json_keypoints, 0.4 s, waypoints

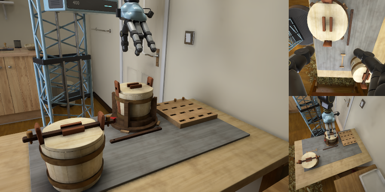R 545 -50 372, 1 0 -100, 94 -35 1, 91, tips 0 -64 176, 30 123 159, 0 50 178, -30 124 157. Base. Camera 1130 -683 471, -59 73 -34, 77 64 3
{"arm": {"points": [543.9, -50.9, 491.6, 493.1, -30.8, 371.2, 596.7, -70.0, 371.9], "thumb": [0.0, -64.1, 175.7], "index": [30.3, 122.6, 158.9], "middle": [0.0, 49.9, 177.7], "ring": [-30.3, 124.5, 157.0]}, "base": [0.0, 0.0, 0.000]}

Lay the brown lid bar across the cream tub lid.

{"arm": {"points": [580.9, -124.6, 408.7, 544.2, -110.8, 288.4, 619.3, -138.5, 289.0], "thumb": [0.0, -49.2, 175.7], "index": [30.3, 124.4, 157.5], "middle": [0.0, 31.3, 160.2], "ring": [-30.3, 124.5, 156.9]}, "base": [-0.1, -0.1, 0.000]}
